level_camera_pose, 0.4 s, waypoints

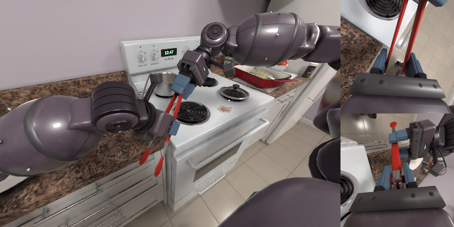R 31 167 324, -54 69 -49, -47 -72 -51, 30. L -10 243 259, 48 72 51, 80 -12 -59, 48. Camera 1307, 0 61 79, 100 0 0
R508542331446569451453428449030 L498561315548572551580488441048

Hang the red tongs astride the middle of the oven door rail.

R508542331446569452453428449000 L498561314548572551580488441070
